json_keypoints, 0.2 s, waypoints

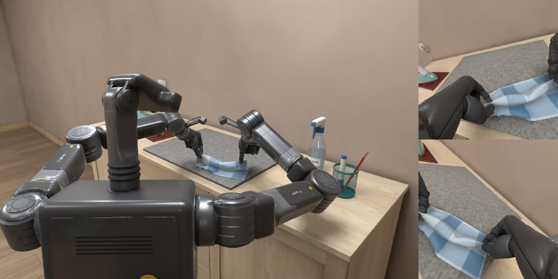R 599 -298 69, 8 19 -98, 94 -35 1, 0, tips 15 41 125, 18 52 126, 6 45 63, -10 43 56, -22 42 51. L 648 -134 71, 1 -27 -96, -97 22 -7, 0, tips 16 -40 122, 17 -55 123, 7 -45 62, -10 -43 56, -22 -42 51. Camera -501 -185 566, 94 1 -35, 1 -100 -2
{"right": {"points": [589.4, -320.5, 186.7, 589.9, -294.3, 69.2, 608.7, -301.3, 69.4], "thumb": [15.1, 40.6, 124.8], "index": [18.3, 52.4, 126.1], "middle": [6.3, 44.7, 62.9], "ring": [-9.9, 42.8, 55.9], "little": [-21.8, 42.0, 50.7]}, "left": {"points": [647.5, -102.3, 186.3, 638.5, -131.9, 69.9, 657.9, -136.4, 71.3], "thumb": [15.9, -39.6, 122.0], "index": [16.5, -55.0, 122.9], "middle": [6.9, -45.2, 62.4], "ring": [-10.1, -43.0, 55.9], "little": [-21.7, -42.0, 50.7]}}

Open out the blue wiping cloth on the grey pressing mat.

{"right": {"points": [590.3, -320.4, 188.9, 591.1, -294.2, 71.3, 610.3, -301.2, 71.7], "thumb": [16.3, 57.8, 118.4], "index": [19.3, 35.2, 119.6], "middle": [6.3, 44.7, 62.8], "ring": [-10.3, 42.5, 55.9], "little": [-21.3, 41.7, 50.9]}, "left": {"points": [648.0, -102.2, 188.1, 639.1, -132.0, 71.8, 658.6, -136.5, 73.1], "thumb": [15.5, -41.8, 121.3], "index": [16.4, -52.7, 122.1], "middle": [6.9, -45.2, 62.3], "ring": [-10.3, -43.2, 55.6], "little": [-21.3, -42.0, 50.7]}}
